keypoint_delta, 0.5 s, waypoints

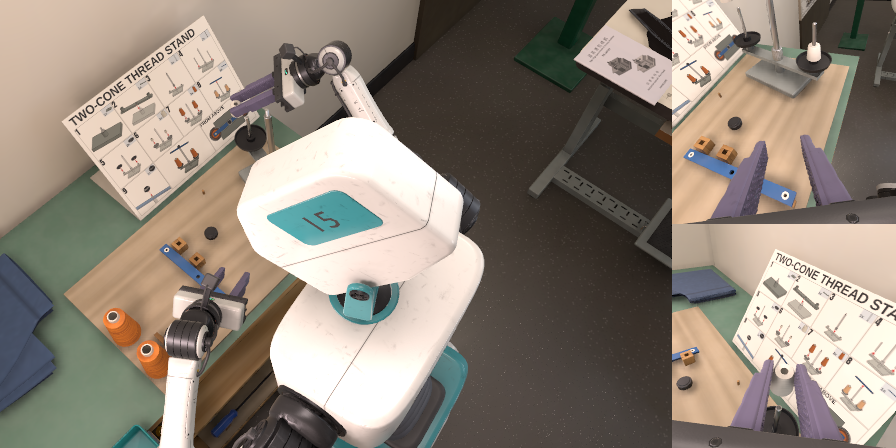R -211 1109 918, -85 52 -6, -7 0 100, 27. L -201 1190 529, 15 66 74, 98 0 -21, 42. Base. Camera 1334, 1 88 48, 100 -1 0

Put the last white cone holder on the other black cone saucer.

R504509500499500512501500488 L500500500 B500500500
